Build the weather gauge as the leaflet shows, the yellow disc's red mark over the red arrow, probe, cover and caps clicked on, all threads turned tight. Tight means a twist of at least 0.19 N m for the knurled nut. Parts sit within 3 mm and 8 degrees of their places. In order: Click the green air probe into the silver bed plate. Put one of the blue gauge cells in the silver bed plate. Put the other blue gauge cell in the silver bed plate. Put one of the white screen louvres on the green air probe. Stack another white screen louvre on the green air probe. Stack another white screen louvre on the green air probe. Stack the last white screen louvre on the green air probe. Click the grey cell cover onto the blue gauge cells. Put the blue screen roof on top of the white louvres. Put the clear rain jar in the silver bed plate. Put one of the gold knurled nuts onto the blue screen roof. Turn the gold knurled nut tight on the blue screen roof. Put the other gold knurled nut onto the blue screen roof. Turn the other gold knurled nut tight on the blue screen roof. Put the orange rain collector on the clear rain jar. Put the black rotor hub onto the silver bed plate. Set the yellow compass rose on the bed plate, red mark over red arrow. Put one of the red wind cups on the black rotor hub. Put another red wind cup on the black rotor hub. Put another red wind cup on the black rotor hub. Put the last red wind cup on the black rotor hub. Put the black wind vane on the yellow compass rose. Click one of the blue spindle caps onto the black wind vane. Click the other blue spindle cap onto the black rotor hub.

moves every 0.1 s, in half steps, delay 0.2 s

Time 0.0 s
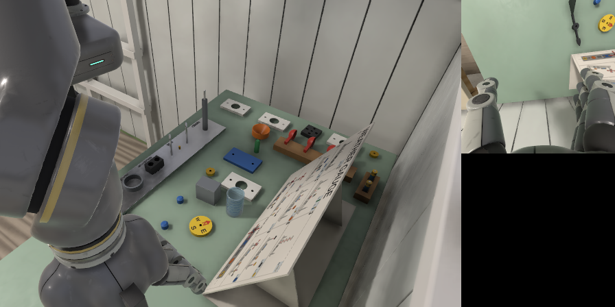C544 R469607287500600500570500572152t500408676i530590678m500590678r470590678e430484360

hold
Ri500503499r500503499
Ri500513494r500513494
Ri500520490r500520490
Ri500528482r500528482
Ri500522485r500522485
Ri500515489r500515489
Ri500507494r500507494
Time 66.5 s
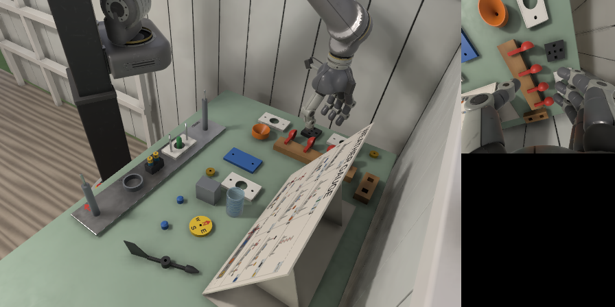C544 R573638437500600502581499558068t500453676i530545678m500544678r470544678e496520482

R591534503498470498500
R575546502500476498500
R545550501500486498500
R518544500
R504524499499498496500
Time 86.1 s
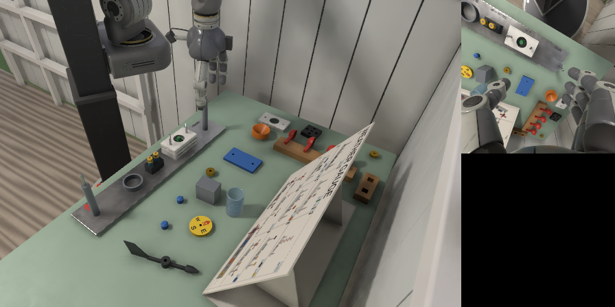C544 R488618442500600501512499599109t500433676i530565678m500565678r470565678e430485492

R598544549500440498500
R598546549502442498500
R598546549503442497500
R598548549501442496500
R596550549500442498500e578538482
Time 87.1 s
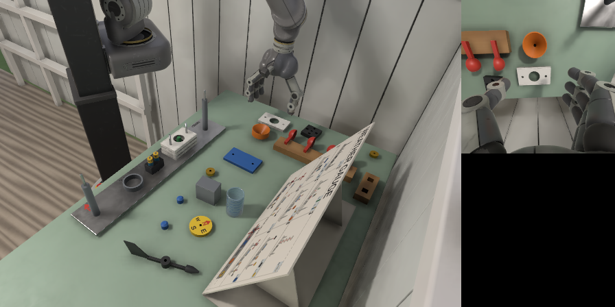C544 R539644467498600501420498559109t500432676i530565678m500565678r470565679e474501481

R502524502e510512482
Re501502494
R500500500500500498500
hold
R498502498
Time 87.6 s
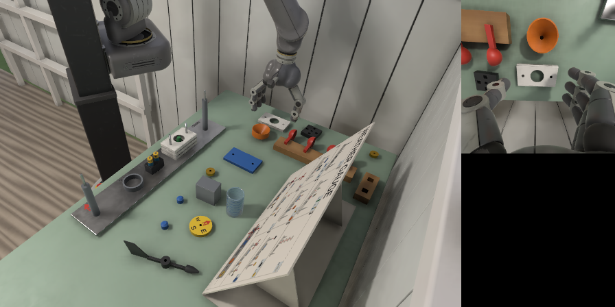C544 R542652469498600501416498555109t500432676i530565678m500565678r470565679e480507475

R498512498
R498522498502500500500
R500530498e513518478
R500534500e515520479
R500528500
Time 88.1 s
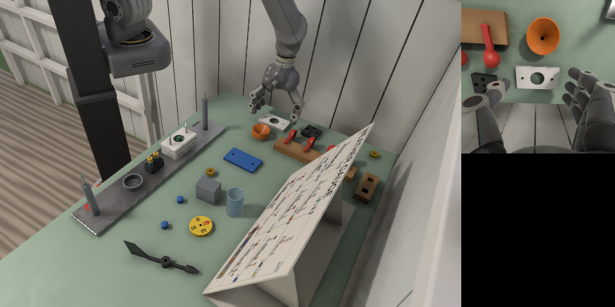C544 R541655468498600502416498555109t500432676i530565678m500565678r470565679e481508474

R500522500t500504500i500497500m500497500r500497500
R500514500t500505500i500496500m500496500r500496500
R500510500i500496500m500496500
Rt500503500i500496500m500496500r500496500
Rt500502500i500497500
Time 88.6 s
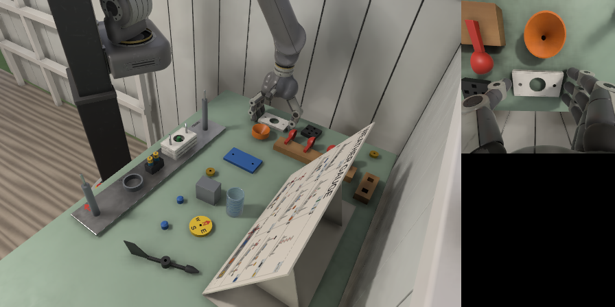C544 R541662468498600502416498555103t500436676i530563678m500562678r470563678e485512471

hold
Rt500504500i500497500m500497500r500498500
Rt500514500i500493500m500492500r500493500
Rt500525499i500487500m500487500r500487500
Rt500529497i500485499m500485499r500485499
Rm500485499
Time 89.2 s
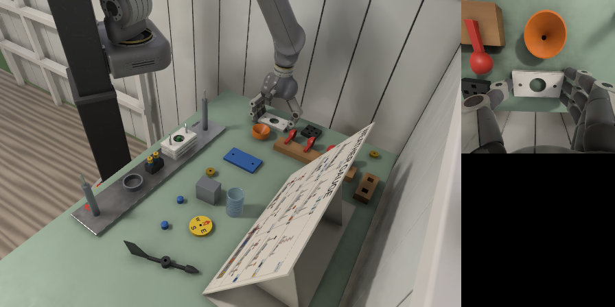C544 R541662468499600502416498555095t500439676i530557678m500558678r470557678e485512471

Rt500529497i500484499m500482499r500484499
Rt500528497i500485499m500483499r500485499
R500500500500500500500t500526497i500486499m500485499r500487499
Rt500524498i500487499m500486499r500488499
Rt500522499i500489500m500487500r500489500
R500496500t500521499m500488500r500490500
R500490500t500520499
R500484500i500489500
R500478500
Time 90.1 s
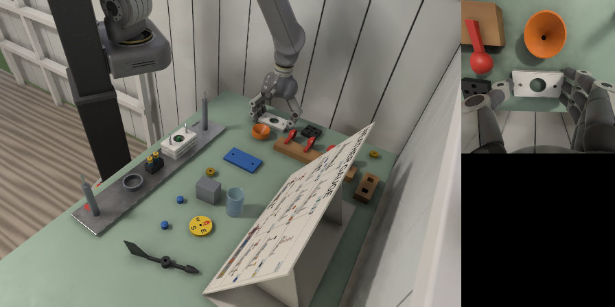C544 R541661468499600501416498555093t500440676i530556678m500557678r470556678e485512471

R497458497500502500500
R489434494500506500500
R470414486500518500500
R450406475500530500500
R428412464498542502500
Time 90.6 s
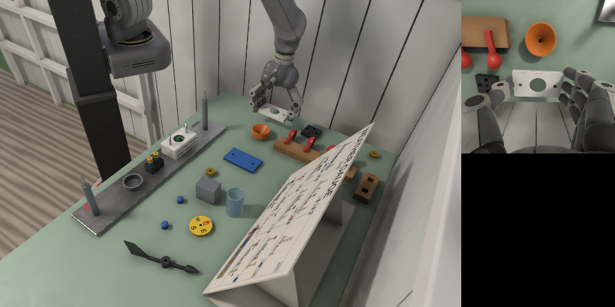C544 R539649467499600501419498558093t500440676i530556678m500557678r470556678e478506472

R413424457498552502500
R406438453500556502500
R401446448500560502500
R397452447497562503500
R394456449497564503500
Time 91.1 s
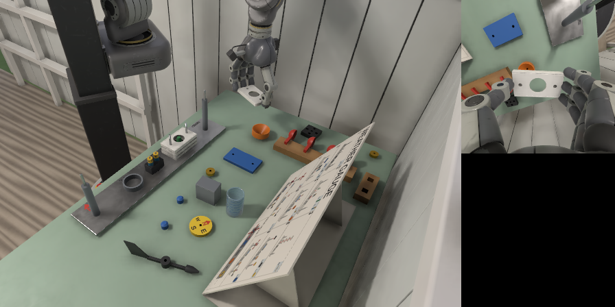C544 R517628456500600500453500588093t500440676i530556678m500557678r470556678e453491480

R393462446499564504500
R393466445499564504500
R391478444499566506500
R391494446499566506500
R401528448499560506500
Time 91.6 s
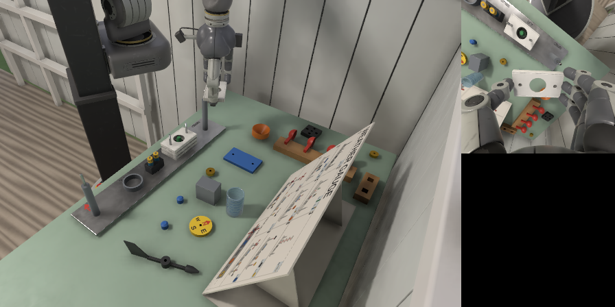C544 R488617441499600499512501599093t500440676i530556678m500557678r470556678e432485491

R413558455499552506500
R441578469499536506500
R469584483497520503500
R487574495498510502500
R495552497
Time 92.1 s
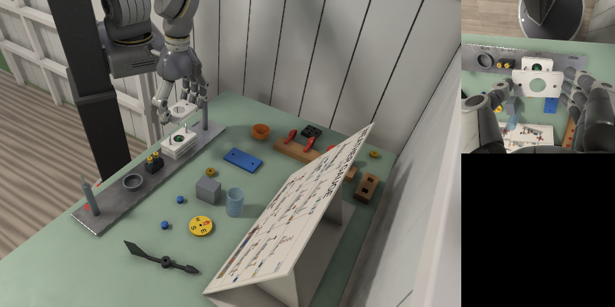C544 R466629430495600501555502583093t500440676i530556678m500557678r470556678e432486486

R496528499
hold
hold
hold
hold
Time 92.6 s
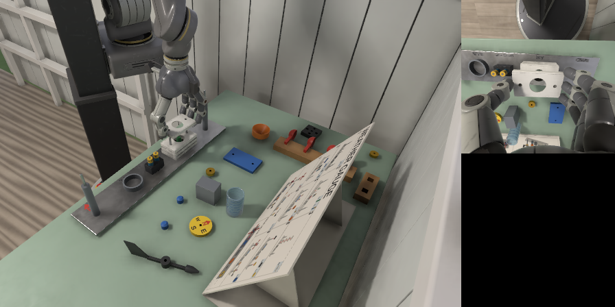C544 R465639430495600500558503582093t500440676i530556678m500557678r470556678e440488477

R502500500
R502502502498500502500
R502506502
R500508500
R500510500
R502510500
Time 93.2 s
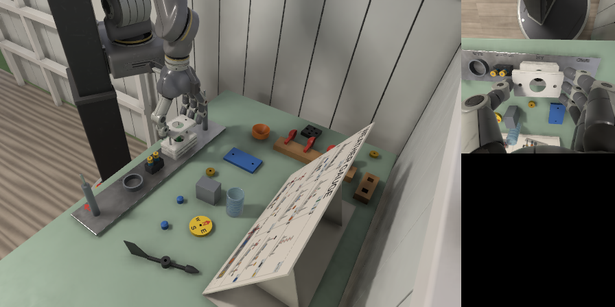C544 R465640430494600499558505582093t500440676i530556678m500557678r470556678e440488477

R502512500
R502512498
R500510498
R502508498
R502506498
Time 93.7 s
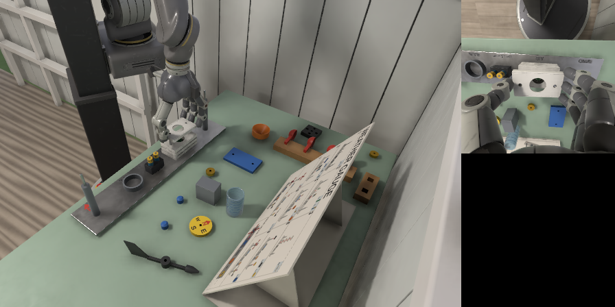C544 R465643430494600499558504582093t500440676i530556678m500557678r470556678e443489475

hold
hold
R500516498501500494500
R497528497503500488500
R497526497502500490500
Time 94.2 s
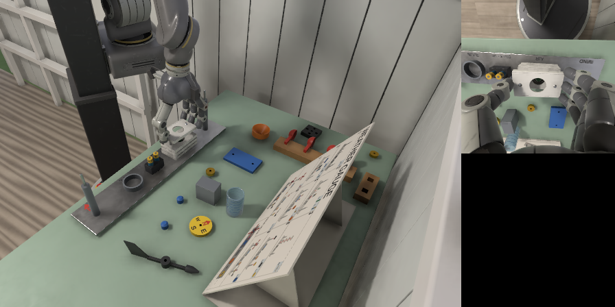C544 R465644430494600499558504582093t500440676i530556678m500557678r470556678e443490474

R498520500499500494500
R500510500
hold
hold
R500500500502500500500t500516500i500491500m500490500r500492500
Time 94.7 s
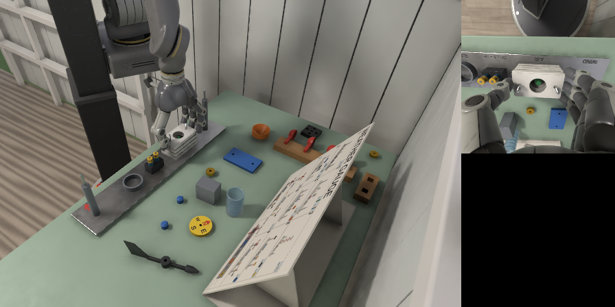C544 R465649430501600499558500581093t500440676i530557678m500557678r470557678e443491468

R500498498t500505500i500497500m500497500r500497500
R500500498t500499500i500501500m500501500r500501500
Rt500498500i500502500m500502500r500502500
R500498498t500497500i500503500m500503500r500503500
R500490498t500496500i500504500m500504500r500504500
R503464497t500494500i500506500m500506500r500506500
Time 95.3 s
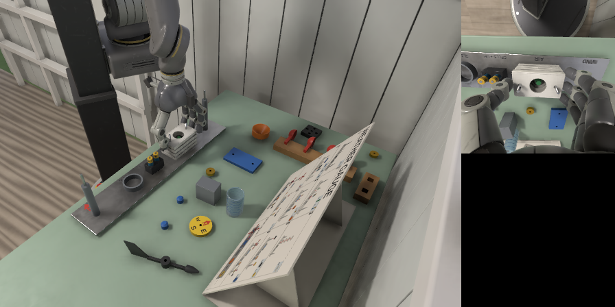C544 R465649430500600500558500581097t500439676i530558678m500559678r470558678e443492468

R506438489500498500500t500506500i500496500m500496500r500496500
R523430458502496498500t500515500i500489500m500489500r500488500
R541440423502494498500t500514500i500489500r500488500
R555466397502492500500i500489500m500488500r500488500
R561490388504490501500i500488500m500488500r500488500
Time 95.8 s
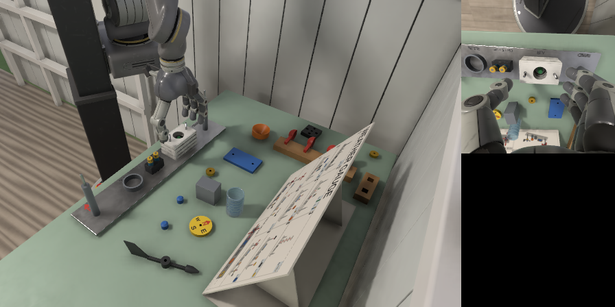C544 R467637425502600500557499582094t500441676i530558678m500558678r470558678e438488475

R561506386502490500500t500502500i500488500m500488500r500488500
R559518388500490498500t500508500i500488500m500488500r500488500e539548412
R551532405500492498500t500511500i500495500m500495500r500495500
R539544424500494498500t500512500i500494500m500495500r500495500
R524548456t500502500i500497500
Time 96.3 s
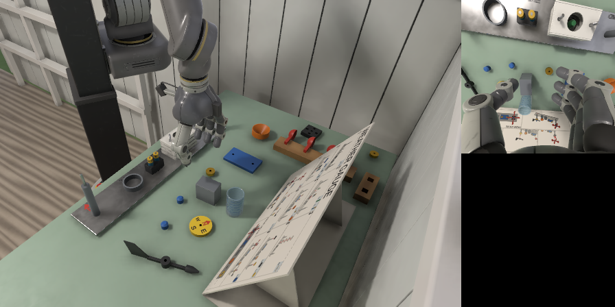C544 R483635395501600503549497587067t500450676i530541678m500541678r470540678e449498457

R508544483t500509498i500492498m500492498r500492498
R500526498t500502500i500499500m500499500r500499500
Rt500511498i500495499m500495499r500495499
Rt500502501i500501501m500501501r500502501
R500500500t500505500i500497500m500497500r500498500
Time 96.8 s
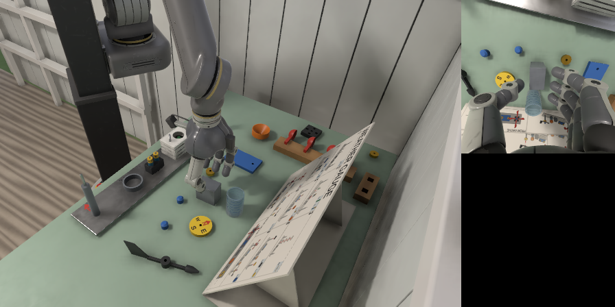C544 R489645384502600504546496588048t500462675i530533677m500533677r470532677e455507444

R500502500t500498501i500502501m500501501r500502501
R500510502i500501500m500501500
R498520502i500502500r500502500
R498530500t500499500
R500534500
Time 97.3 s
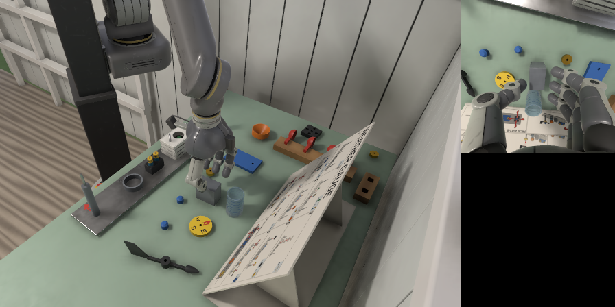C544 R489646385502600503547496588045t500465676i530533678m500533678r470533678e455508444

R502528500
R500522502t500504500i500496500m500496500r500496500
R500514500t500505500i500495500m500495500r500495500
R500510500i500495500m500495500
Rt500501500i500499500m500499500r500499500
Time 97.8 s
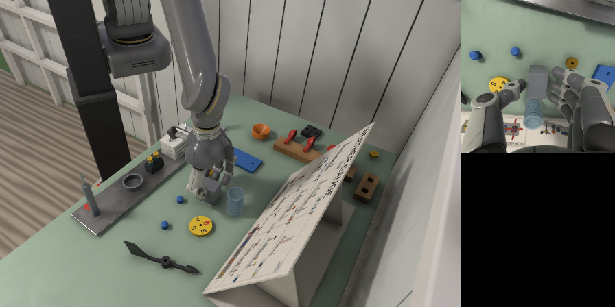C544 R489654385502600504547496588046t500464676i530534678m500534678r470534678e457511440

Rt500506498i500496499m500497499r500497499
Rt500503500i500497500m500497500r500497500
Rt500504500i500495500m500496500r500496500
Rt500498501m500496501r500496501
Rt500500501i500499500m500500501r500501500
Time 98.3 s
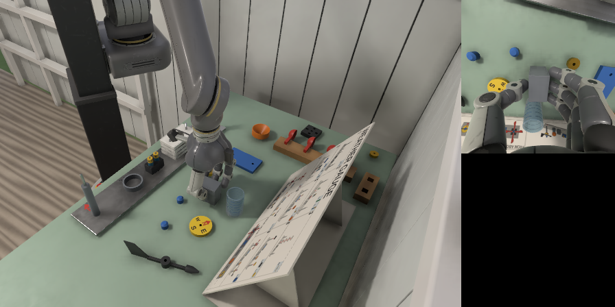C544 R489656385502600503547496588034t500470675i530528678m500528678r470528677e457512439

Rt500511497i500496499m500496499r500496499
Rt500521493i500491497m500491497r500492497
Rt500527489i500487496m500487495r500487496
Rr500487496
Rt500525490i500485496m500485495r500485496
Ri500485495
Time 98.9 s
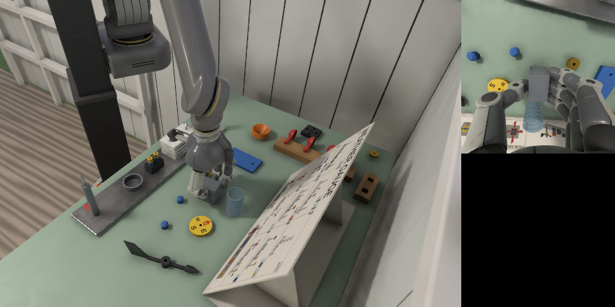C544 R489656385502600503547496588030t500473675i530526678m500526678r470526678e457512440

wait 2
R500494500
R500490500
R500484500
R498478502500502500500
R493460505500510500500
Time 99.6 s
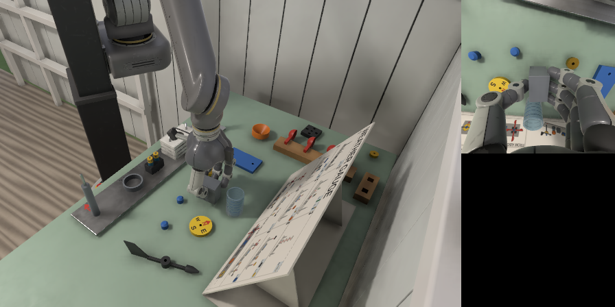C544 R489654385502600503547496588030t500473675i530525678m500526678r470526678e457512440

R483444511500522500500
R462444523500544500500
R446454533500566498500
R439466538500576498500
R437474538502578498500
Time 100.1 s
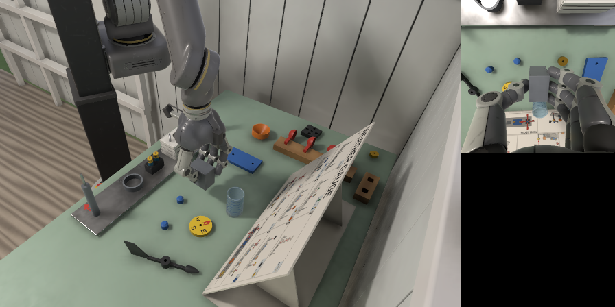C544 R483642388503600502568496573030t500473675i530525678m500526678r470526678e453504448

R439480538502576498500
R439480538502576500500
R438480540502578500500
R438484540500578500500
R439490538500578500500
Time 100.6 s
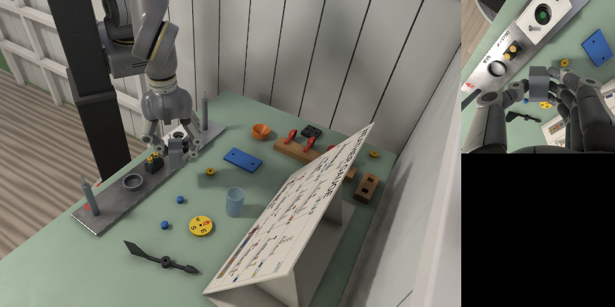C544 R466635399506600499600494507030t500473675i530525678m500526678r470526678e445494463

R441500537500572500500
R453526529500556500500
R469552520502538500500
R486556509502520502500
R496546501
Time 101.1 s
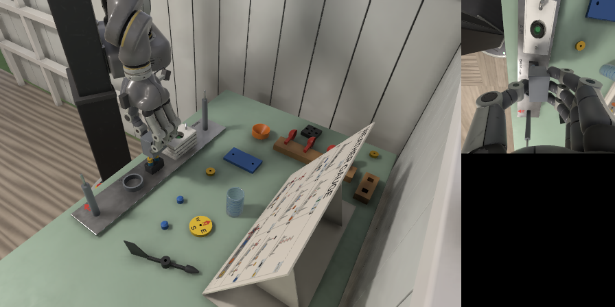C544 R450637408505600495583493445030t500473675i530525678m500526678r470526678e439489472

R500524502
hold
R500500500
hold
hold
R500502498
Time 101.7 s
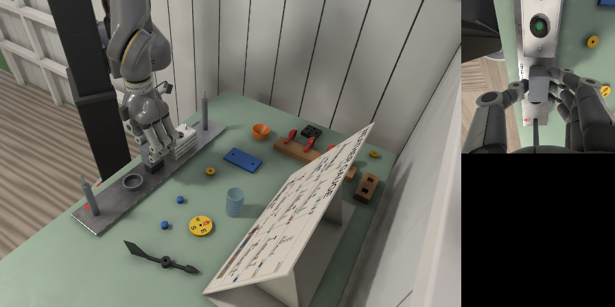C544 R449646409504600495580494441030t500473675i530525678m500526678r470526678e444493465

R500504498
R498506498
R498508498
R498508500
R500506500
hold
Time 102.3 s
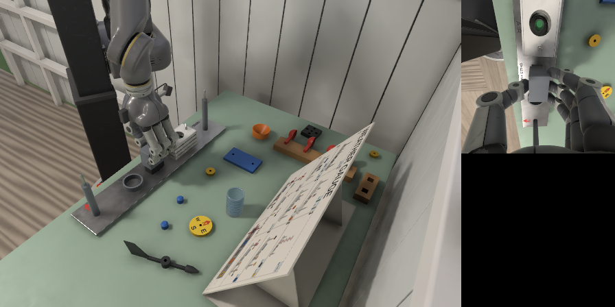C544 R449647408504600495580494441030t500473675i530525678m500526678r470526678e444494463

hold
hold
R500508500
R500516500
R500520500
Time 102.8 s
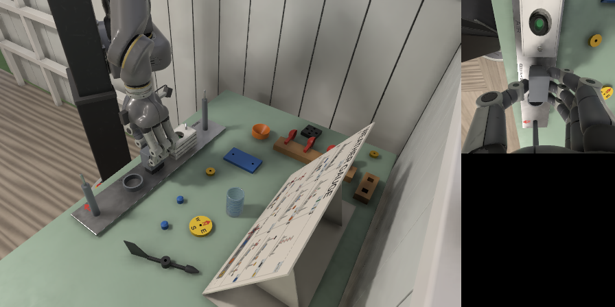C544 R449648408504600495580494441030t500473675i530525678m500526678r470526678e445494462

R500520500
R500516500
R500514500
R500512500
R500516500
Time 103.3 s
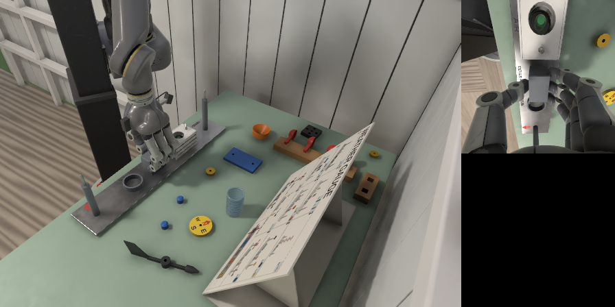C544 R449653408504600495580494441030t500473675i530525678m500526678r470526678e446496457

hold
R502514500500498500500
R502506500
R500498500
R500498500
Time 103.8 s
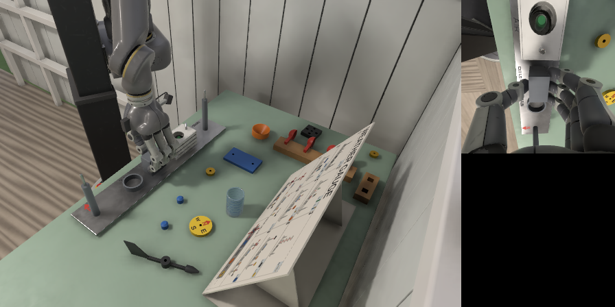C544 R449653408504600495581493441029t500473675i530525677m500526678r470526678e445497457

R500498500
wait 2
R500496500t500513496i500493498m500493498r500493498
Rt500501500i500499500m500499500r500499500
Rt500499500i500501500m500501500r500501500
Rt500498500i500503500m500503500r500503500
R500496500t500497500i500504500m500504500r500504500
R500488500t500495500i500505500m500505500r500505500
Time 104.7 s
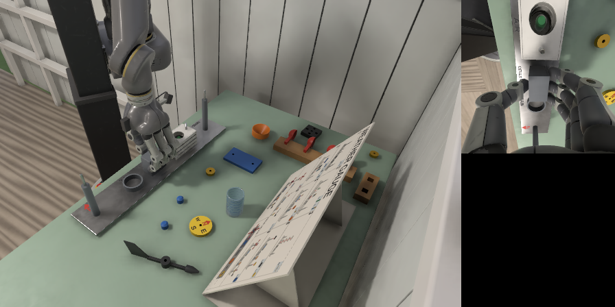C544 R449653408504600495581494441033t500471676i530527678m500527678r470527678e445496457

R500466500t500494500
R500446500t500496500i500503500
R500448502
R500466500
R500502498
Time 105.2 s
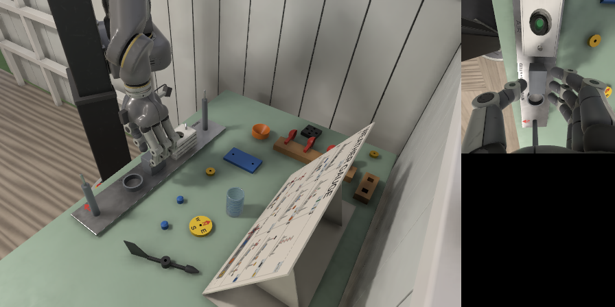C544 R449646408505600495581493441044t500465676i530532678m500533678r470532678e443493464

R500528500
R500524500
R500508500
hold
hold
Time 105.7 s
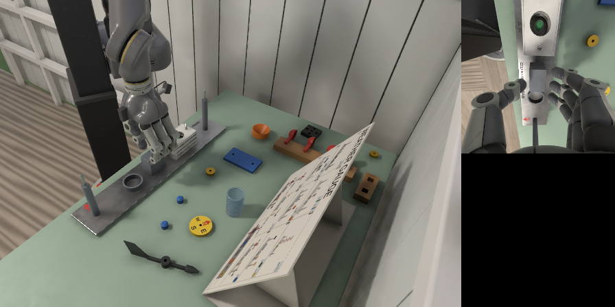C544 R449645408504600495581494441045t500465676i530533678m500533678r470533678e444493464

Ri500501500r500501500
Rt500492503i500513503m500508502r500514502
Rt500473506i500538503m500527504r500539503
Rt500454504i500574489m500543503r500574489
Rt500451498i500568483m500544499r500568483
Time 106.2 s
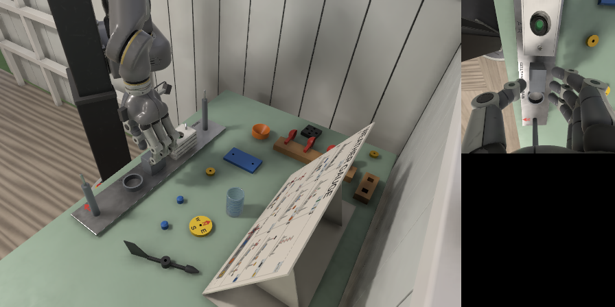C544 R449646408504600495581494441047t500464676i530535679m500534679r470535679e444493464

Rt500467495i500547482m500534495r500546482
Rt500482495i500520488r500521488
Rt500490496i500512491r500512491
Rt500494498i500509492r500509492
R502496500500502500500t500501499m500496500
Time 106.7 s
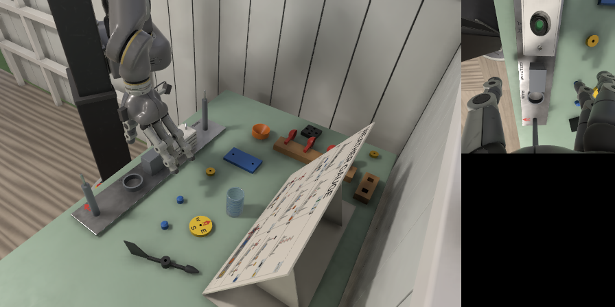C544 R449645408504600495581494441152t500413678i530615665m500588679r470615664e444493464

R512480503500508500500t500511499i500504497m500488500r500504497
R523462505500516500500m500488500
R549458510502530500500t500510499m500489499
R571466513503544503500t500508499m500489499
R587474512503554503500t500508500m500489500
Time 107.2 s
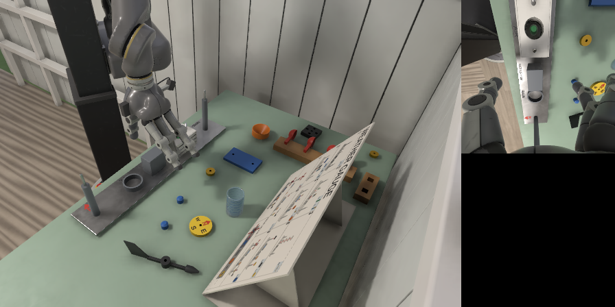C544 R452641409504600495577493436139t500417676i530625656m500579679r470626656e443491469

R597482517504562501500t500507500m500488500
R604488520504566501500t500507500m500487500
R610490519506570501500t500507500m500488500
R612496520506572499500t500508500m500488500
R612506520504572499500t500508500m500488500
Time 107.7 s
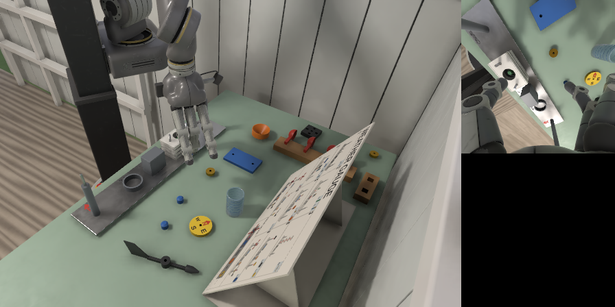C544 R476634413500600497533497406111t500428676i530625657m500562678r470625657e454492478

R606524519503568497500t500509500m500489497
R599546517503562497500t500510500m500495500
R577564514503550497500t500510500m500496497
R547574508501530496500t500510500
R520568504501514496500t500509500
